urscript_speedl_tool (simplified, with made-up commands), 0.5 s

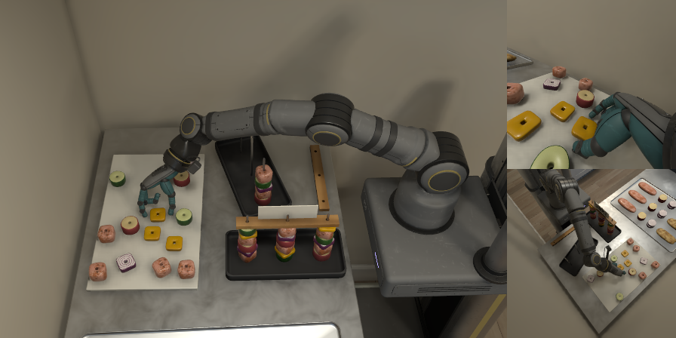R -213 1032 781, 5 87 -49, -100 0 -9, 30, tips 12 10 104, 13 69 106, 5 37 62. Base. Camera 1055, 1 75 66, 100 -1 0

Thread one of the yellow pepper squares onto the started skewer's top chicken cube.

speedl(in_tool([-0.001, 0.000, 0.003, 0.00, 0.00, 0.00]), a=5)
rq_move(196)
set_thumb([0.001, 0.017, 0.000])
set_index([0.000, -0.019, 0.000])
set_middle([0.000, 0.000, 0.000])
set_base([0.000, 0.000, 0.000])
